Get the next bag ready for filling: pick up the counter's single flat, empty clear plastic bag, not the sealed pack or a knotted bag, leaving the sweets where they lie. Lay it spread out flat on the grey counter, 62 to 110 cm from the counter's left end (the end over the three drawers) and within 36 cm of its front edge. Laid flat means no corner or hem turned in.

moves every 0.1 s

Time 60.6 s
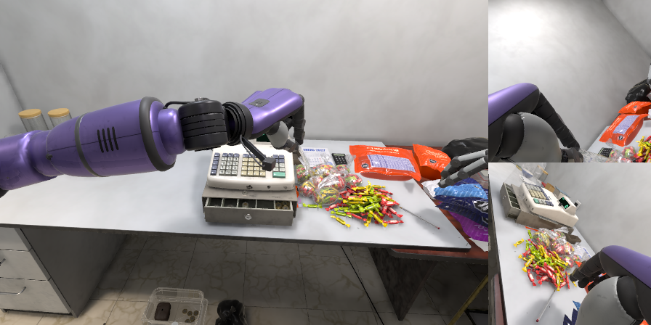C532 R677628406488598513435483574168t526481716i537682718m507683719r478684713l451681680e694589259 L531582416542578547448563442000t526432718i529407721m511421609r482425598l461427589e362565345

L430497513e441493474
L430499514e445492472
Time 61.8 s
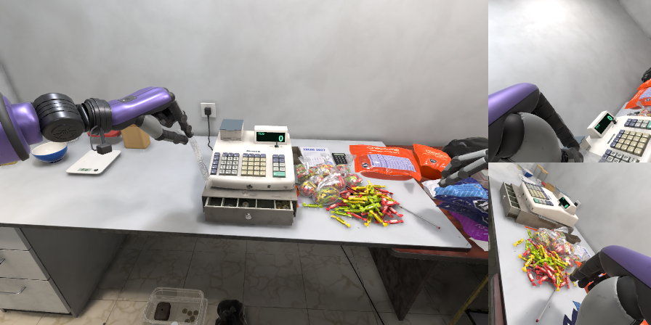C532 R677627406489598513435483574168t526481716i537682718m507683719r478684713l451681680e695589259 L445589441543578545447562442000t526432718i529407721m511421609r482425598l461427589e307550304

L477514520
L487511514500499502500
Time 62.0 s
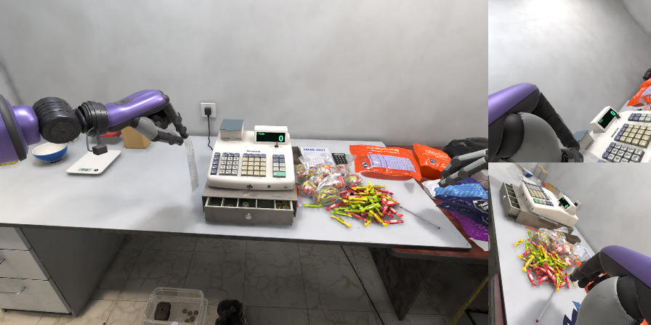C532 R677627406488598513435483574168t526481716i537682718m507683719r478684713l451681680e695589259 L442591444544578545448563442000t526432718i529407721m511421609r482425598l461427589e307547304

Re492504515 L488512514e513491515
L485512517e512505515
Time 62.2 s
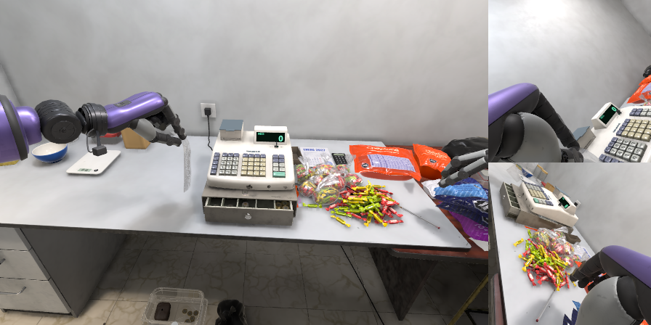C532 R677628406488598513435482574168t526481716i537682718m507683719r478684713l451681680e695589259 L439594447543578545447562443000t526432718i529407721m511421609r482425598l461427589e307544305

L484514517
L484514517
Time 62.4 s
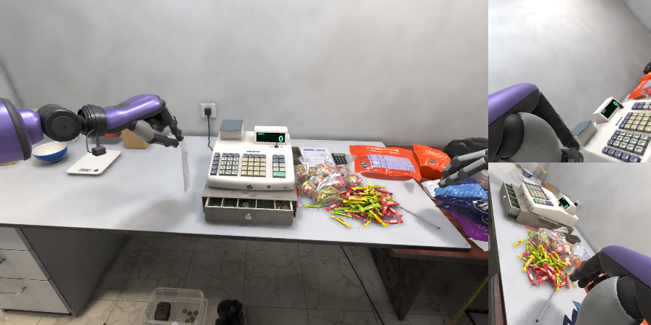C532 R677628406488598513435482574168t526481716i537682718m507683719r478684713l451681680e695589259 L435598452542579544446561442000t526432718i529407721m511421609r482425598l461427589e308548306

L485515517
L485514517
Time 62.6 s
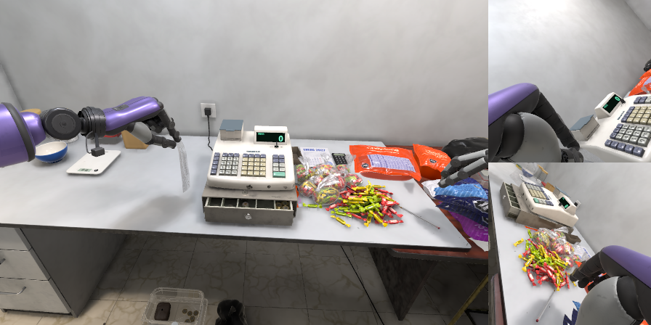C532 R677628406488598513435483574168t526481716i537682718m507683719r478684713l451681680e695589259 L432600456542579544446561442000t526432718i529407721m511421609r482425598l461427589e309554307

L484515516
L477519513
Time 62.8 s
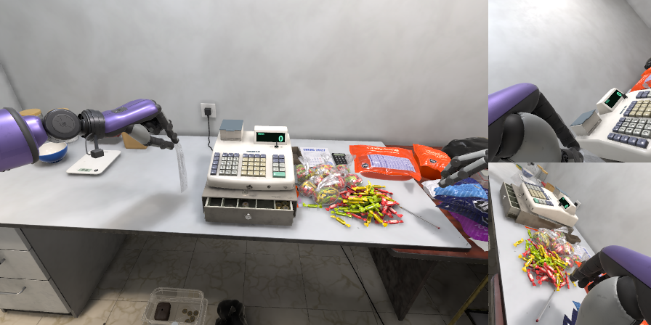C532 R677628406488598513435482574168t526481716i537682718m507683719r478684713l451681680e695589259 L429603460542579544446561442000t526432718i529407721m511421609r482425598l461427589e310560308

L469524510
L461527505
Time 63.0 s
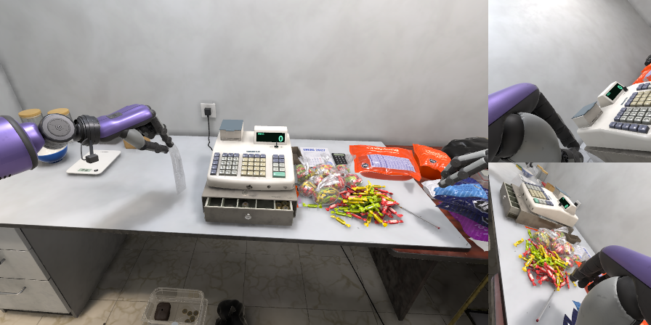C532 R677628406488598513435482574168t526481716i537682718m507683719r478684713l451681680e695589259 L420610463541579545446561442000t526432718i529407721m511421609r482425598l461427589e309567307

L455528496e498537488
L453529489e495532484
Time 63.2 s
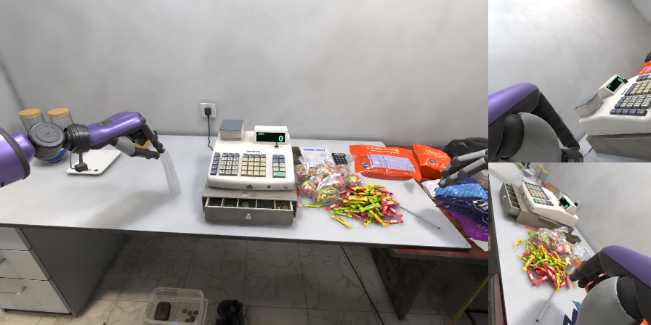C532 R677628406488598513435483574168t526481716i537682718m507683719r478684713l451681680e695589259 L410617461541579545446561442000t526432718i529407721m511421609r482425598l461427589e307574302

L455527487
L459529487
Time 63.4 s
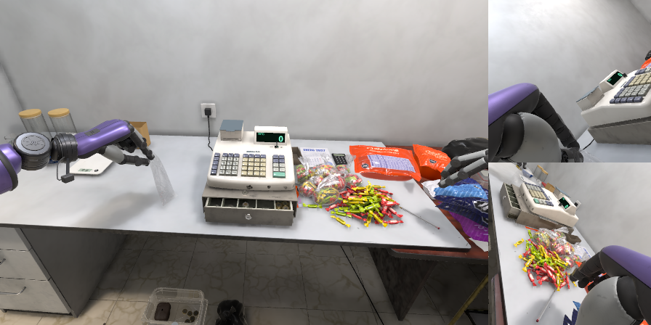C532 R677628407488598513435483574168t526481716i537682718m507683719r478684713l451681680e695589260 L403621460541578546447562442000t526432718i529407721m511421609r482425598l461427589e304579297

L462528488
L463528489
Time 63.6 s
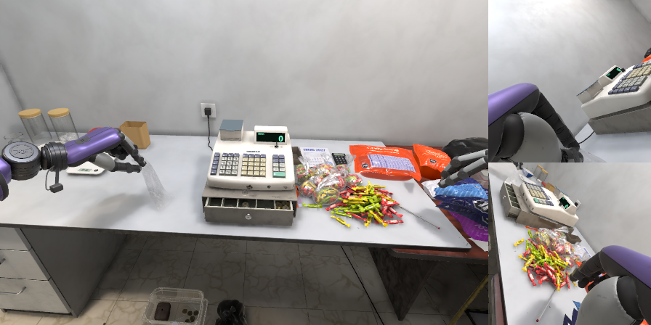C532 R677628406488598513435483574168t526481716i537682718m507683719r478684713l451681680e694589259 L395627457542578546447562442000t526432718i529407721m511421609r482425598l461427589e303584292

L465528489e504520495
L468530490e505518498
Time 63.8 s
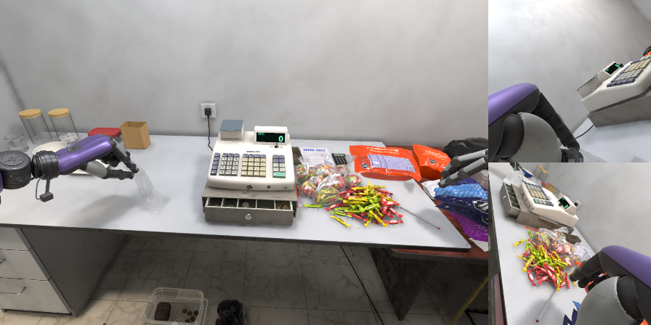C532 R677628406488598513435483574168t526481716i537682718m507683719r478684713l451681680e695589260 L385634454542578546447562442000t526432718i529407721m511421609r482425598l461427589e302588288

L471529491
L474528491
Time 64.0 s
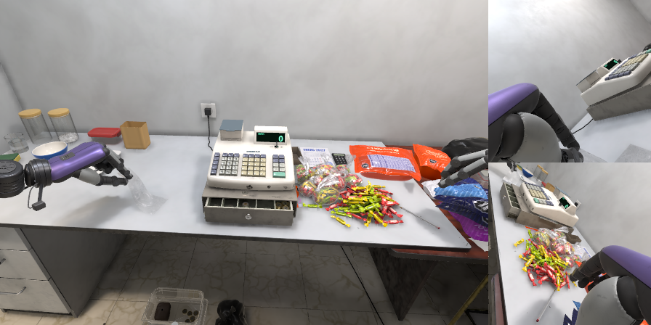C532 R677628406488598513435483574168t526481716i537682718m507683719r478684713l451681680e695589259 L379640453542578546447562443000t526432718i529407721m511421609r482425598l461427589e301590285

L476526492
L478526492e512524503
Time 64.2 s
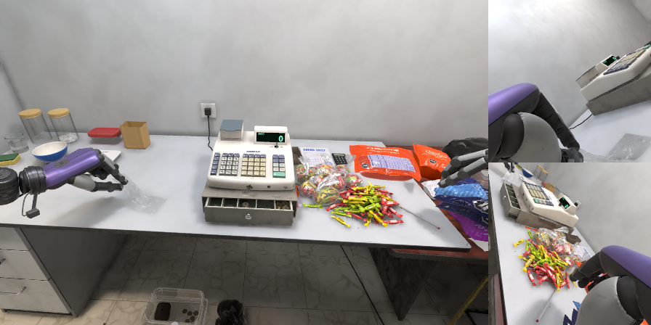C532 R677628406488598513435483574168t526481716i537682718m507683719r478684713l451681680e695589260 L374646451542578546447562443000t526432718i529407721m511421609r482425598l461427589e301594283

L479527493
L481527493e514525505
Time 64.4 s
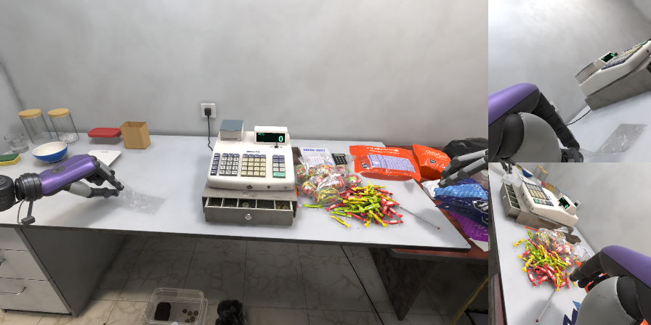C532 R677628407488598513435483574168t526481716i537682718m507683719r478684713l451681680e695589259 L370652450542578546447562443000t526432718i529407721m511421609r482425598l461427589e302598281

L484523494e515525506
L489517495e513518508
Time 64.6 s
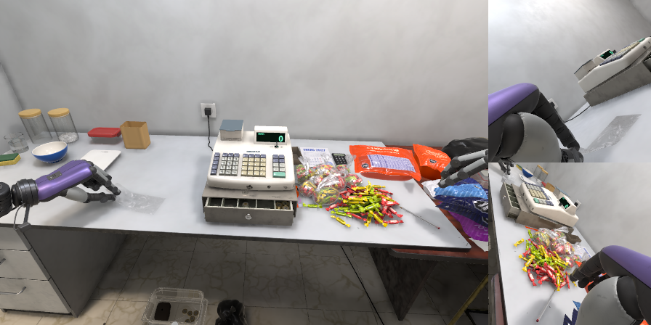C532 R677628406488598513435483574168t526481716i537682718m507683719r478684713l451681680e695589259 L366656449542578546447563442000t526432718i529407721m511421609r482425598l461427589e303603280

L495508498
L500501499
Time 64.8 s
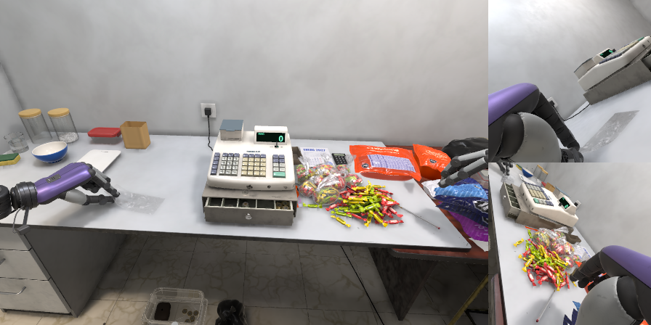C532 R677628406488598513435483574168t526481716i537682718m507683719r478684713l451681680e695589259 L365657449542578546447563442000t526432718i529407721m511421609r482425598l461427589e304604280

L501498499499499501500
hold
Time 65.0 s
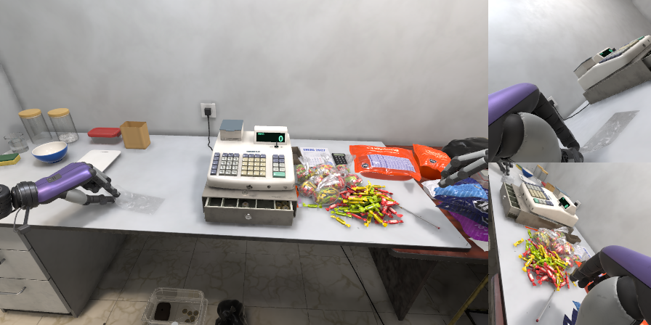C532 R677628406488598513435483574168t526481716i537682718m507683719r478684713l451681680e695589259 L365657449542579546447562442000t526432718i529407721m511421609r482425598l461427589e304604280

hold
L500499498
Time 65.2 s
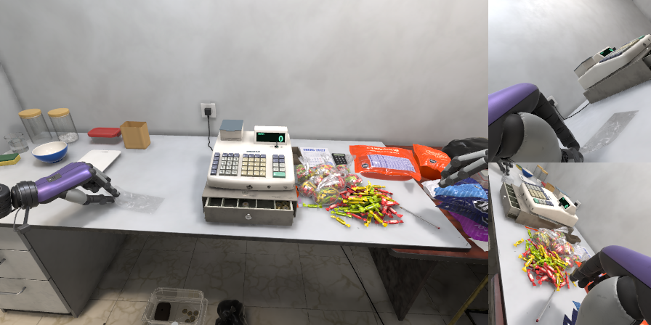C532 R677628406488598513435483574168t526481716i537682718m507683719r478684713l451681680e695589259 L365657449541579546447562441000t526432718i529407721m511421609r482425598l461427589e303603280

hold
L501499498
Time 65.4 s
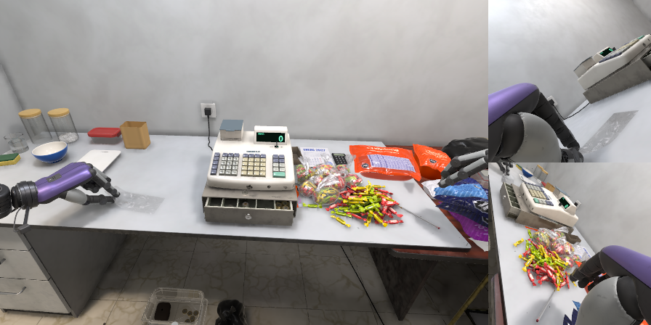C532 R677628406488598513435483574168t526481716i537682718m507683719r478684713l451681680e695589259 L365657449541579546447561441000t526432718i529407721m511421609r482425598l461427589e303603280

L500499498
hold
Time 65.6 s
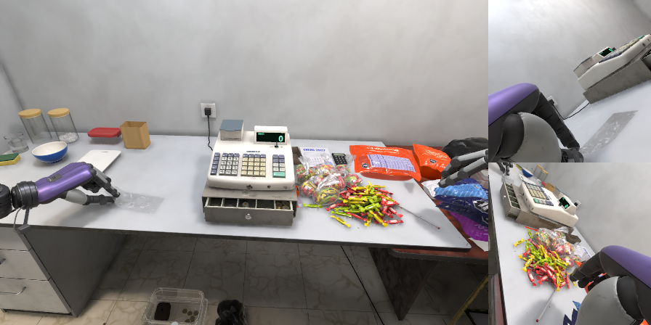C532 R677628406488598513435483574168t526481716i537682718m507683719r478684713l451681680e695589259 L366657449541579546447561441000t526432718i529407721m511421609r482425598l461427589e303603279

hold
L500499498
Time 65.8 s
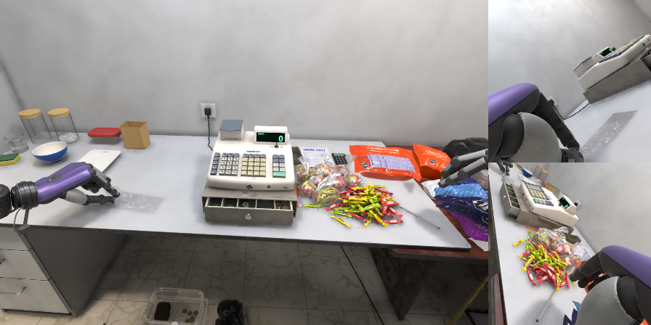C532 R677628406488598513435483574168t526481716i537682718m507683719r478684713l451681680e695589259 L366657449541579546447561441000t526432718i529407721m511421609r482425598l461427589e303603279

hold
Lt501493497i501508497m500501503r500501502l501501502
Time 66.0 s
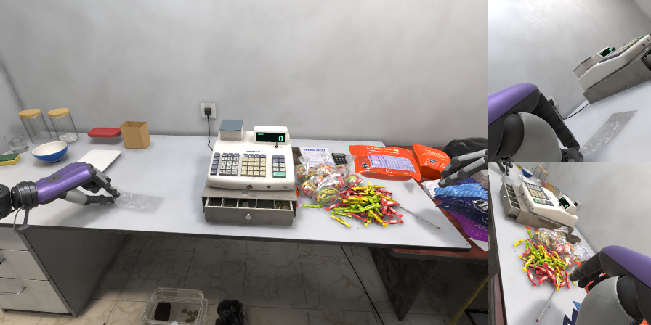C532 R677628406488598513435483574168t526481716i537682718m507683719r478684713l451681680e695589259 L366657448541579546447562441000t526432718i529407721m511421610r482425598l461427589e303603279

L500498499t500511499i498484502m500502509r500501506l502503505
Lt500527500i498473500m500502516r500501510l502505510
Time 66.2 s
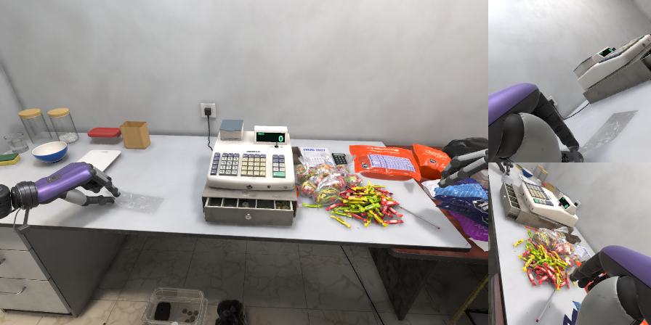C532 R677628406488598513435483574168t526481716i537682718m507683719r478684713l451681680e695589259 L366657449541579546447562441000t526437717i528400721m511423617r482427603l462429593e303603279

L499497499t500529500i498470499m500501509r500503513l501503511
L498496497t500518500m500500504
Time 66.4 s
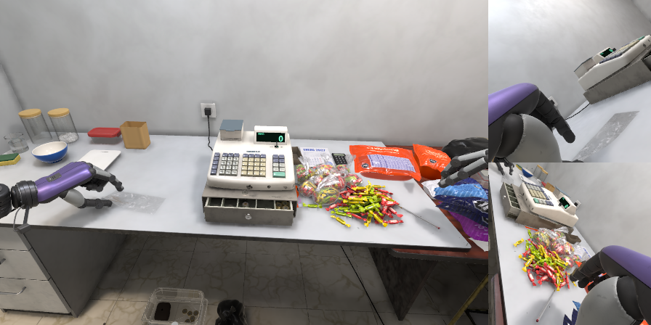C532 R677628406488598513435483574168t526481716i537682718m507683719r478684713l451681680e695589259 L366656449541579546447562441027t526455717i527379720m511423624r483429612l462432601e303603279

L496497494t500512500m500500504r500502506l501500503
L493498491t500508501l501500502
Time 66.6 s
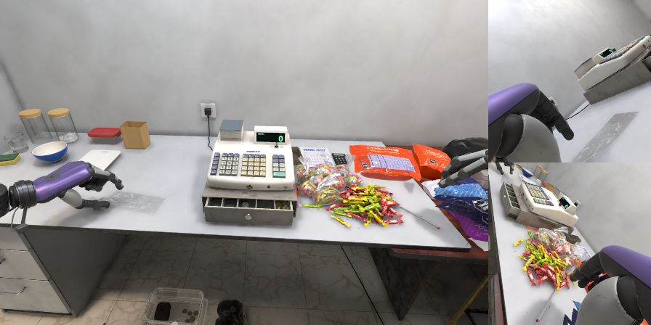C532 R677628406488598513435483574168t526481716i537682718m507683719r478684713l451681680e695589259 L365656448541579546447561441032t526458717i527376720m511424625r483430614l462432603e302602279

L489496488t500507501m499500504
L486493484t500506501m499500503
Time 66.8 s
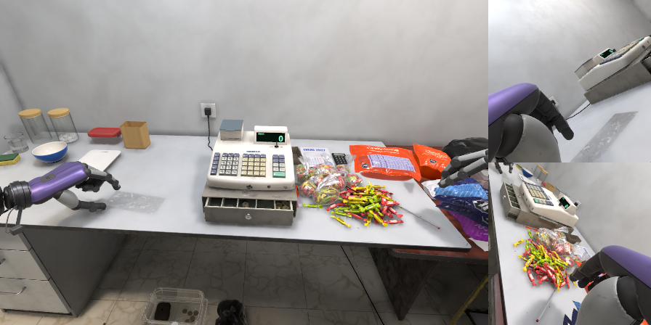C532 R677628406488598513435483574168t526481716i537682718m507683719r478684713l451681680e695589259 L362655445541579546447561441038t526463718i527375720m511424628r483430616l463432604e301601276

L484489482
L484482482t500499500e498499496
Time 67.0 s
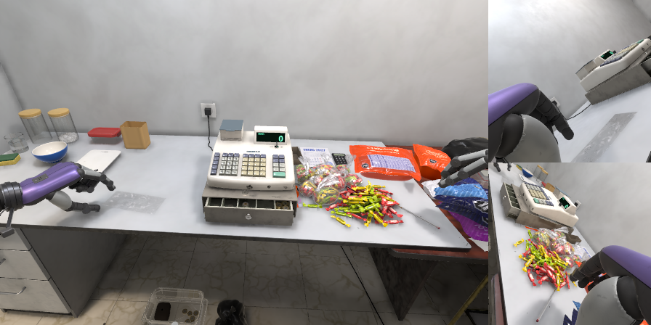C532 R677628406488598513435483574168t526481716i537682718m507683719r478684713l451681680e695589260 L359652441541579546447562441040t526465718i527375720m511424629r483430616l463432604e298600272

L484474483t500496500
L486466485
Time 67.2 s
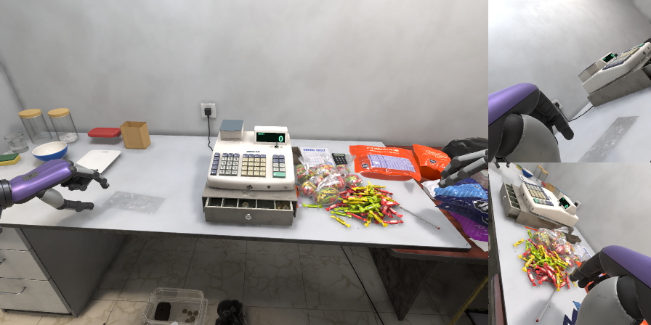C532 R677628406488598513435483574168t526481716i537682718m507683719r478684713l451681680e695589260 L356647438541579547448562441037t526463718i527375720m511424629r483430616l463432604e296597268

L488457487
L491454489
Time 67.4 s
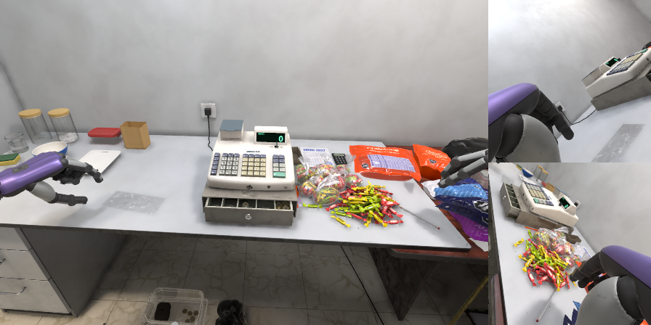C532 R677628406488598513435483574168t526481716i537682718m507683719r478684713l451681680e695589260 L354637436541579546448562441036t526462718i527375720m511424629r483430616l463432604e293592266

L492457490
L494466493e499488507
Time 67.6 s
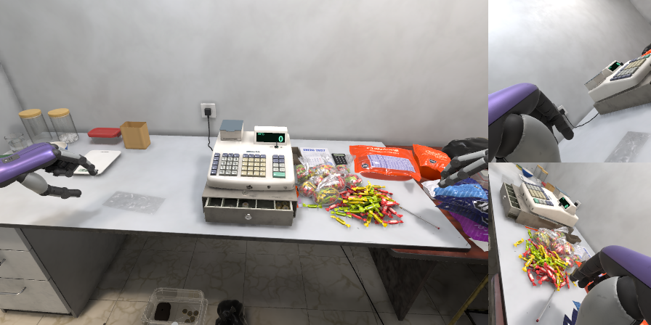C532 R677628407488598513435483574168t526481716i537682718m507683719r478684713l451681680e694589260 L353630435541579546447561441036t526462718i527375720m511424630r483430616l463432604e291587264

L496476495
L498487497
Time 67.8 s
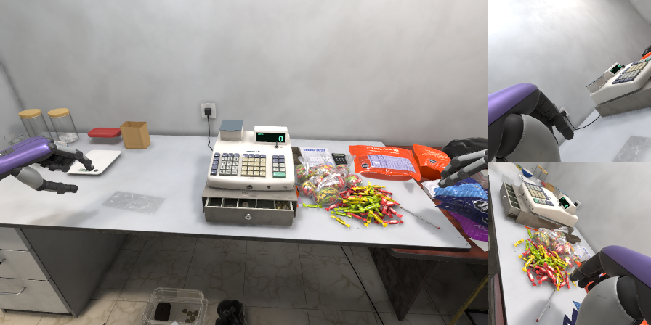C532 R677628406488598513435483574168t526481716i537682718m507683719r478684713l451681680e695589259 L352624434541579546447561441036t526461718i527374720m511424630r483430616l463432604e289583263

hold
hold
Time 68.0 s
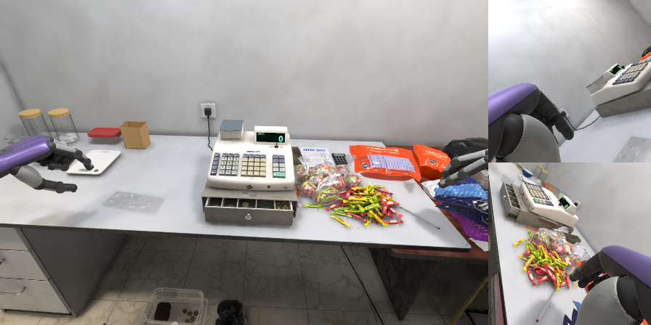C532 R677628406488598513435483574168t526481716i537682718m507683719r478684713l451681680e695589259 L352624434541579545447561441036t526461718i527374720m511424630r483430616l463432604e289582263

hold
hold
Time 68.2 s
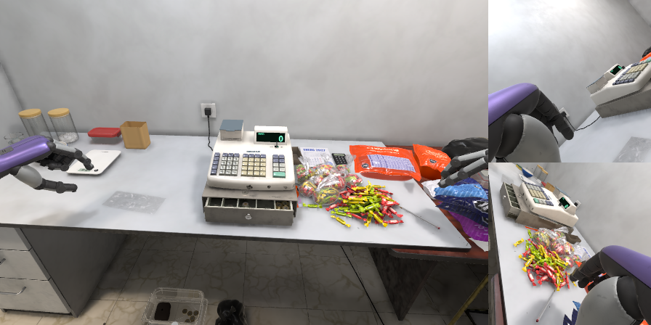C532 R677628406488598513435483574168t526481716i537682718m507683719r478684713l451681680e695589259 L352624434541579545447561441036t526461718i527374720m511424630r483430616l463432604e289582263

hold
L499499498
hold
L498499498
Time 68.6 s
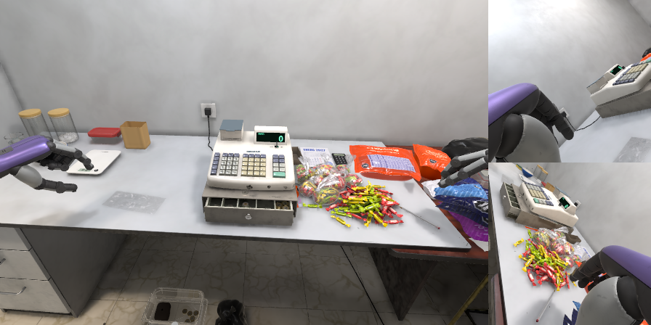C532 R677628406488598513435483574168t526481716i537682718m507683719r478684713l451681680e695589259 L352624434541579545447561441036t526461718i527374720m511424630r483430616l463432604e289583263

hold
hold
